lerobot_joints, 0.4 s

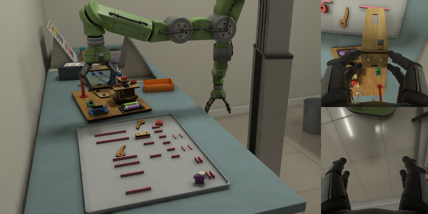R joints 92 1 -10 70 160 72 60, 71 -457 520, 0 0 -100, 99 13 0, 126, tips 18 -74 147, 18 74 147, -18 74 147, -18 -74 147. L joints 21 22 58 29 127 140 -52, 586 387 961, 1 0 -100, 92 38 1, 59, tips 18 37 146, 18 -37 146, -18 -37 146, -18 37 146. Torso joints 705. Base. Camera 270 1523 1314, 8 -93 -36, -100 -7 -3
{"right_j1.pos": 92.3, "right_j2.pos": 1.0, "right_j3.pos": -10.1, "right_j4.pos": 69.9, "right_j5.pos": 160.3, "right_j6.pos": 71.6, "right_j7.pos": 60.2, "right_grip.pos": 100, "right_thumb_x.pos": 18.4, "right_thumb_y.pos": -73.9, "right_thumb_z.pos": 146.7, "right_index_x.pos": 18.4, "right_index_y.pos": 73.7, "right_index_z.pos": 146.7, "right_middle_x.pos": -18.4, "right_middle_y.pos": 73.7, "right_middle_z.pos": 146.7, "right_ring_x.pos": -18.4, "right_ring_y.pos": -73.7, "right_ring_z.pos": 146.7, "left_j1.pos": 20.8, "left_j2.pos": 22.4, "left_j3.pos": 58.4, "left_j4.pos": 28.9, "left_j5.pos": 126.5, "left_j6.pos": 139.9, "left_j7.pos": -51.9, "left_grip.pos": 47, "left_thumb_x.pos": 18.4, "left_thumb_y.pos": 37.2, "left_thumb_z.pos": 146.2, "left_index_x.pos": 18.4, "left_index_y.pos": -37.5, "left_index_z.pos": 146.1, "left_middle_x.pos": -18.4, "left_middle_y.pos": -37.1, "left_middle_z.pos": 146.3, "left_ring_x.pos": -18.4, "left_ring_y.pos": 37.5, "left_ring_z.pos": 146.3, "t1.pos": 705.2, "forward.pos": 0.0, "left.pos": 0.0, "turn_left.pos": 0.0}

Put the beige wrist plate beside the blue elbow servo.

{"right_j1.pos": 92.3, "right_j2.pos": 1.0, "right_j3.pos": -10.1, "right_j4.pos": 69.9, "right_j5.pos": 160.2, "right_j6.pos": 71.7, "right_j7.pos": 60.3, "right_grip.pos": 100, "right_thumb_x.pos": 18.4, "right_thumb_y.pos": -73.8, "right_thumb_z.pos": 146.7, "right_index_x.pos": 18.4, "right_index_y.pos": 73.6, "right_index_z.pos": 146.7, "right_middle_x.pos": -18.4, "right_middle_y.pos": 73.6, "right_middle_z.pos": 146.7, "right_ring_x.pos": -18.4, "right_ring_y.pos": -73.6, "right_ring_z.pos": 146.7, "left_j1.pos": 11.8, "left_j2.pos": 19.8, "left_j3.pos": 67.1, "left_j4.pos": 26.9, "left_j5.pos": 118.9, "left_j6.pos": 149.6, "left_j7.pos": -49.5, "left_grip.pos": 35, "left_thumb_x.pos": 18.4, "left_thumb_y.pos": 24.6, "left_thumb_z.pos": 144.1, "left_index_x.pos": 18.4, "left_index_y.pos": -18.9, "left_index_z.pos": 143.0, "left_middle_x.pos": -18.4, "left_middle_y.pos": -17.4, "left_middle_z.pos": 143.0, "left_ring_x.pos": -18.4, "left_ring_y.pos": 17.9, "left_ring_z.pos": 142.8, "t1.pos": 705.2, "forward.pos": 0.0, "left.pos": -0.1, "turn_left.pos": 0.0}
